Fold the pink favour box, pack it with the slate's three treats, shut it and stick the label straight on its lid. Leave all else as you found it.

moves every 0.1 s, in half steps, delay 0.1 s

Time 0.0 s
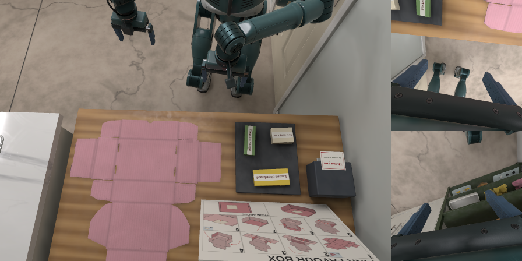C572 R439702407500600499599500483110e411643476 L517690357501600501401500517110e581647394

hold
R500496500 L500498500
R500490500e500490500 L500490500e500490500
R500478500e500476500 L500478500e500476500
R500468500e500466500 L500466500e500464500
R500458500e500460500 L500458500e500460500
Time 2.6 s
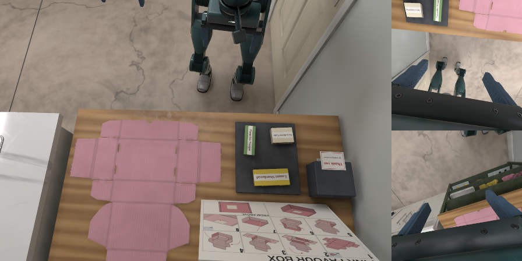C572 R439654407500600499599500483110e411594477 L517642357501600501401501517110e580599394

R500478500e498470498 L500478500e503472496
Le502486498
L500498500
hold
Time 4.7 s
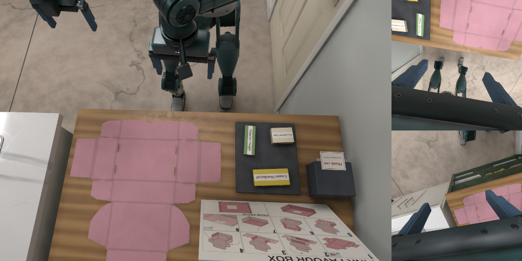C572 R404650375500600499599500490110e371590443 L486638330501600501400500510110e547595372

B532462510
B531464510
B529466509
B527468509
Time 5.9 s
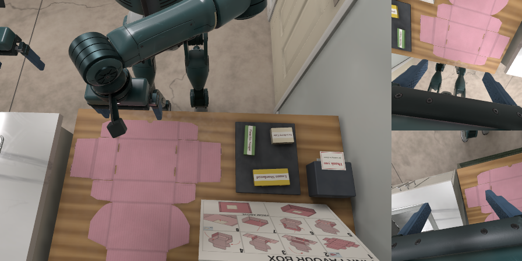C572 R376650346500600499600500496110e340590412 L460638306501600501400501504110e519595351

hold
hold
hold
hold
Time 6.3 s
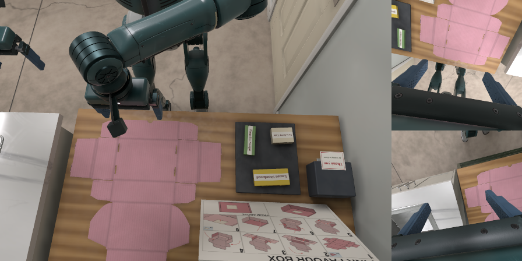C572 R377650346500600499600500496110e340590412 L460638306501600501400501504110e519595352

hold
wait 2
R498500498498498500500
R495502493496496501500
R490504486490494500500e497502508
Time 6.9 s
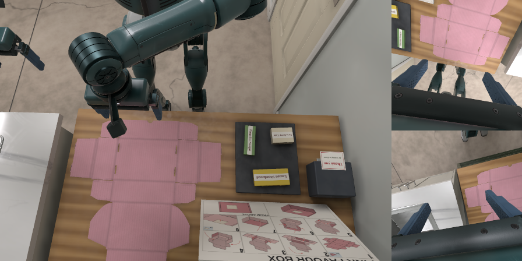C572 R376650346500600498600500497110e339591412 L460638306501600501400500504110e519595352

R485504479486490502500e496504512
R480504473481486503500e494506515
R475506466477480505500e491510517
R472504461473476506500e491512521
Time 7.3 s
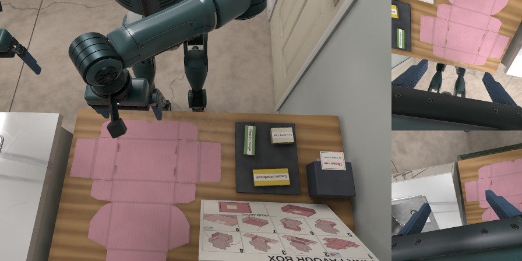C572 R373651341499599487600502505110e338592415 L460638306500600501400500504110e519595352

R468502457468472509500e490514525
R467498452464468513500e488516526
R465494448461462516500e486520528
R466490446459458520500e486524528
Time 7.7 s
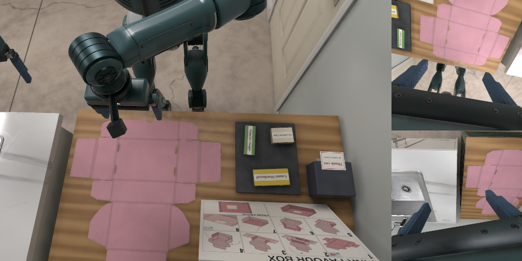C572 R367651332498593463596512525110e335595420 L460638306500600501400500504110e519595352

R470486445456454526500e486528528
R476480446453448531500e486530528
R482474447450444539500e486534528
R490466448447442544500e484540526
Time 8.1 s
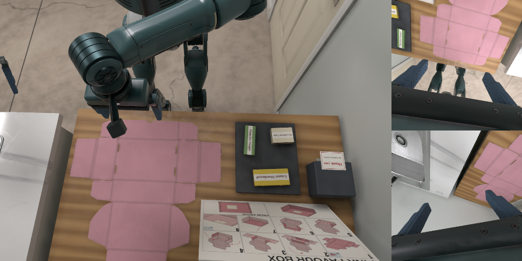C572 R361648320500576435577542548110e332602426 L460638306500600501400500504110e519595352

R495460453446444550500e483546522
R502454458443446556500
R517454466440446560500e486548514
R534454475439444566500e484554510
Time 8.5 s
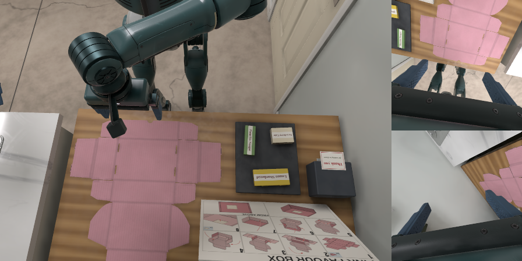C572 R361639311510544411532583545110e329611430 L460638306500600501400500504110e519595352

R541458482441448568500e486556502
R538462488441456566500e486558498
R536470489444462562500
R542478492448466563500
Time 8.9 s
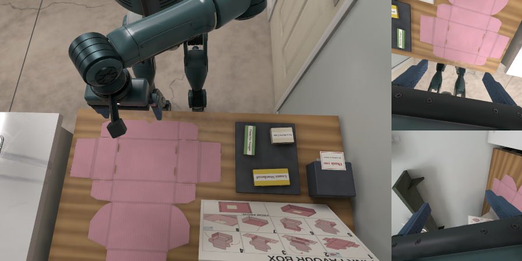C572 R371630307533509406472596500110e326623429 L460638306500600501400500504110e519595352

R553490496450466565500
R566500502447464567500
R576512508449462569500
R583524513449460571500
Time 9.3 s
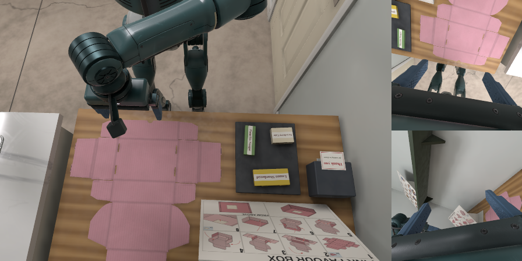C572 R382630308553496415441570460110e325632423 L460638306501600501400500504110e519595352

R586540519450458573500
R587552524450456573500e501532456
R585564525450456573500e503518452
R579572528452454574500e506510448
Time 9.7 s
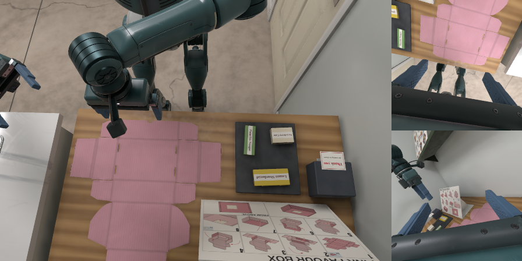C572 R400639312577503436437513424110e326639414 L460638306501600501400500504110e519595351

R568582529454452574500e505508452
R557590527456452574500e508502451
R543594525459452573500e512500447
R525596522461452573500e511496453
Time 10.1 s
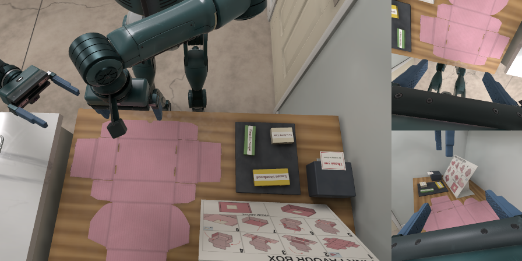C572 R413657319587529461475459412110e328640404 L460638306501600501400501504110e519595352

R509594518465452571500e513490451
R494588511467454570500e513484455
R481582503469456568500e515482456
R470572497472458564500e514484462
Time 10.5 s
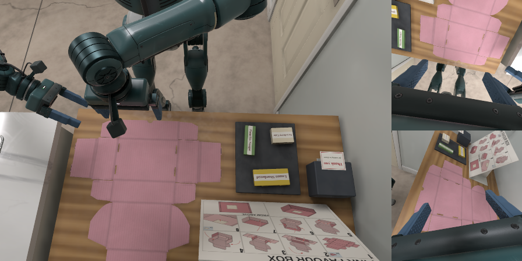C572 R414676322574563478531438428110e330637395 L460638306501600501400501504110e519595352

R459562492476460563500e514482464
R451552488478464561500e515482468
R448540484481468558500e514478472
R446530482484470552500e514476474
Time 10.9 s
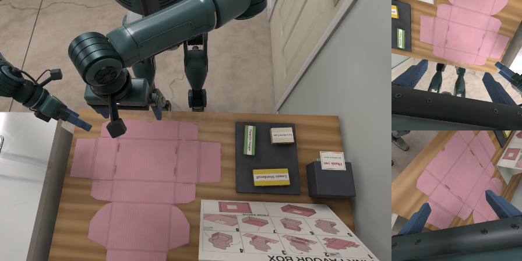C572 R405688320546587481574451455110e333633388 L460638306501600501400500504110e519595351

R446520480487474549500e514476476
R450512480489478545500
R454506483492482539500
R458504483493484533500
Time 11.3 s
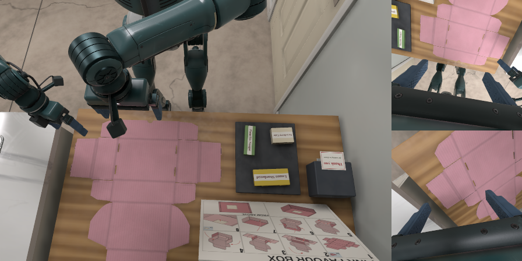C572 R394692315518596478594477474110e336629384 L460638306501600501400500504110e519595352

R464500484494488527500e508484489
R474498488495490521500
R481496491496492516500
R488498496498496510500
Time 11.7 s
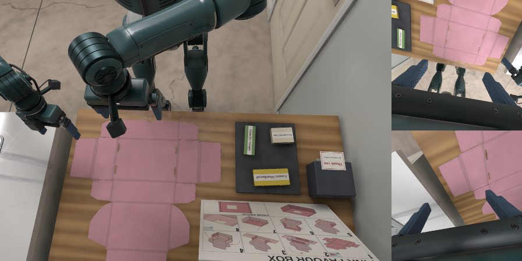C572 R387692312502597475598493484110e337627382 L460638306500600501400500504110e519595352

hold
hold
R504514484498502500486 L516536486497480504488
R509528467496502499473 L534570473493462507476
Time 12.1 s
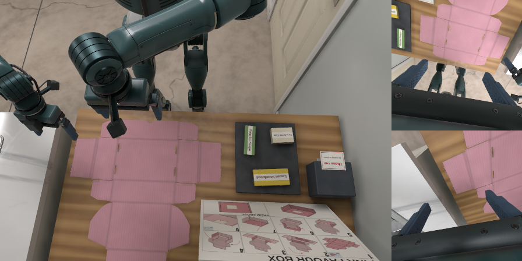C572 R386692311500597474599496484110e338627381 L460639306500600500400500503108e520596351

R513536457 L546588465492454511500
R513532457496502499468 L544586464492452511479
R510532461496502499500 L541586468491452509500
R510532461496502499472 L541584468491454509484e543524498
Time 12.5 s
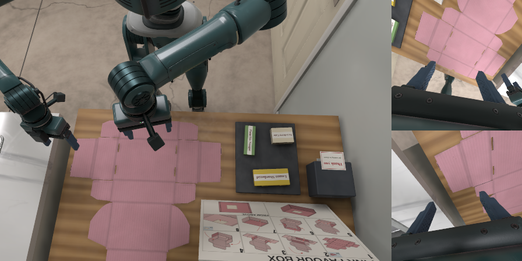C572 R389699303500596472598496483079e342630374 L470657300495600494405493469074e533602349

R510532461496502501500 L544584466492454511500
R510532461496502501476 L544586466492452511484
R510532459496502499500 L544586466491452509500
R510534459494502499480 L544586466491454509484
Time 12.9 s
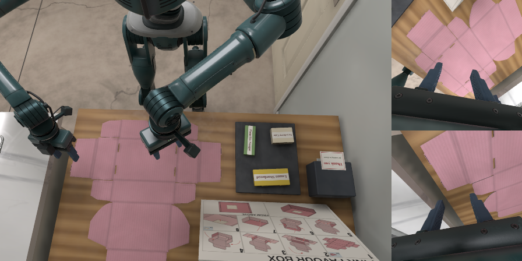C572 R391706295499595470598496482043e348633368 L479675293492599485422484440049e540609349

R510532459 L544584464491454509500
R512532461496500499482 L546586467493454509484e515530496
R510532461496502499500e530514474 L546584467492452511500
R510532461496502501482 L546584467490452511485
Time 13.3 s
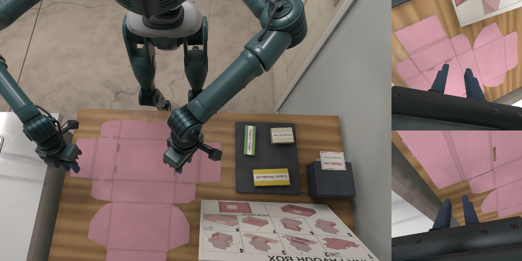C572 R393713286499594467598494481015e354637363 L488693286493597476448476418024e544616348

R510532459494502501500 L546586467491454509500e509550491
R510530463 L546586467493454509485e509562491
R506520477 L546584467493452509500
L543580470491456509500
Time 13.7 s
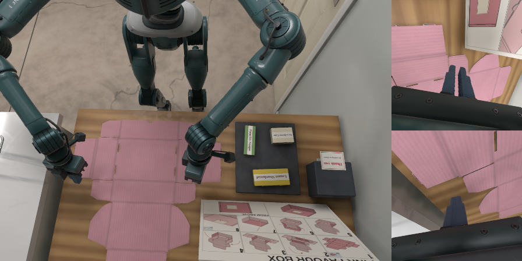C572 R396719279498594465598494480000e361641358 L498712279496595469480468407000e545627346

L527550482493472505500e500536498
hold
hold
hold
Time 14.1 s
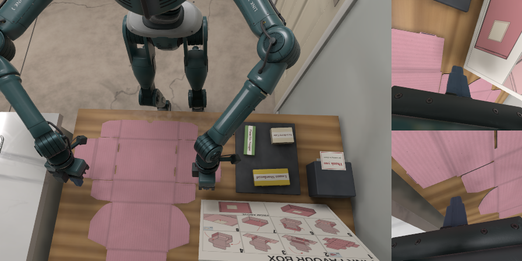C572 R396720278498593464598494480000e361641358 L503720276499594465497465407000e545632346

R491526503 L500526500
R483550505 L500550500
R483554505 L500552502
R490536502 L500534500
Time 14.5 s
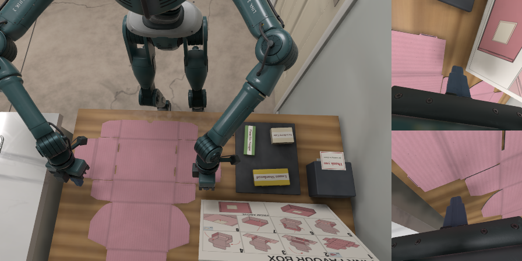C572 R394726279498593465598494481000e361645359 L503727276499594465497465406000e543636345

R498524502 L500524500
R500516500 L500518500
R500510500 L500510500
R499506504 L500508502
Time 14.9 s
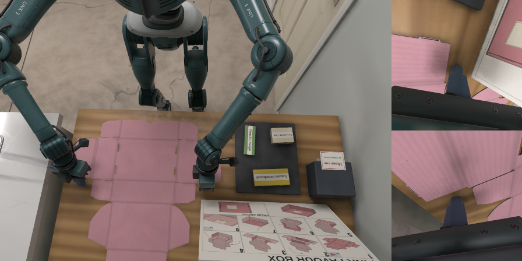C572 R393730279499593464598494481000e361647359 L503731276499593464497464407000e543639345

R499508518506500499500 L501510518506500501500
R500508538512500498500 L502510539512500500500
R503508559518502499500 L503510559518500499500
R504510569520502499500 L504510569522500499500
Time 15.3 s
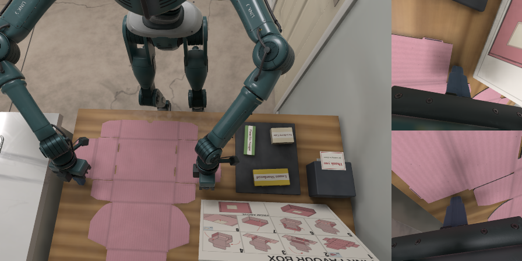C572 R393730283499595468598494480000e358646360 L503731280499595468497468405000e545637346

R504510567520500499500 L504512569522500499500
R504510565520500499500 L504512567518500499500
R504510563516500498500 L504512567514500498500
R505506557 L503508561510500500510e528504512
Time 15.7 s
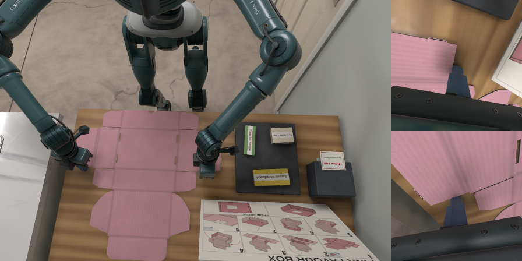C572 R394731296499598480598496479000e354644363 L504731292499598479497479402000e549635348

R512488538507498495500e484486512 L499488546504500501506e531496511
R526468518506496489500 L492468537500500502515
R549460510503492478500 L479456543489502504500
R570474519505488470500 L469464570483502505527
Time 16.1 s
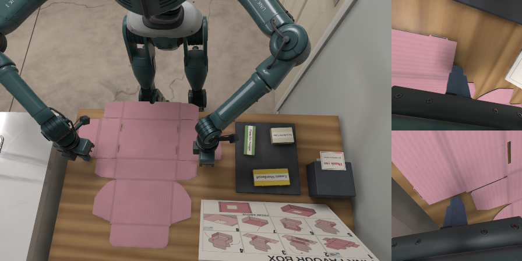C572 R397726302505598483598492481000e351642365 L502727301498598479497479402000e555632351

R582482523507486467500 L463468585481502507500
R584484521507486465500 L460470589479502507530
R584486521505486464500 L458472589479502507500
R586488521505486464500 L456476590480502509521
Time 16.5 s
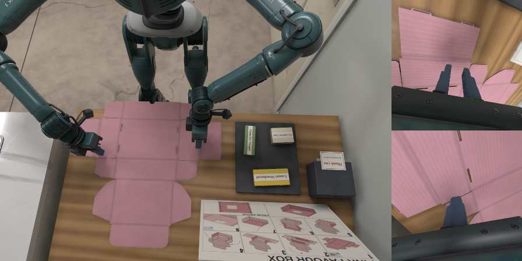C572 R414723307530595490594469489000e351645366 L494720319493593465496464407032e560630354

R596492521505486466500 L452482590483502507500
R602498518505488470500 L446490587485502506506e463530476
R606512510503492480500e545524470 L439502582487502504500e439538464
R597522501 L431512579491500503500e417550461
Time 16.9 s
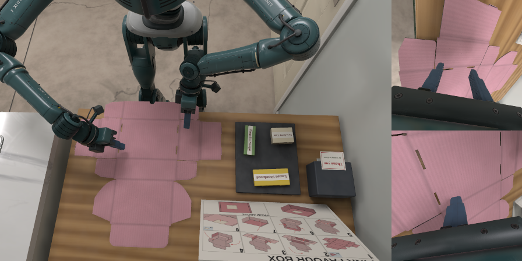C572 R435722311551586497586449496000e357651362 L483716337489588453496453412051e554636350

R563518498 L428524574e403558463
L425532569500500502500e397562472
L423534567e393564484
L428532562
